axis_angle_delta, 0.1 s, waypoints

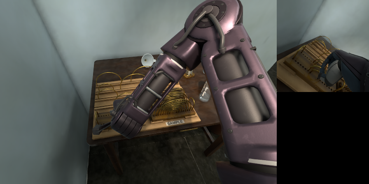R 427 -2 817, 19 6 -98, 98 0 19, 0, tips 15 33 90, 16 44 91, 6 38 53, -9 36 47, -18 35 42. Base. Head -12 46. Camera 130 -18 1245, 68 -14 -72, -20 -98 0

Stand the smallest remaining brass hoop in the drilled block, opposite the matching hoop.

position: 0.0 0.0 -0.7; thumb: 0.2 1.0 -0.6; index: 0.2 -0.9 -0.5; middle: 0.0 -0.1 0.1; ring: 0.1 -0.1 0.1; little: 0.0 0.0 0.0
base: 0.0 0.0 0.0
head: 0.1 0.0
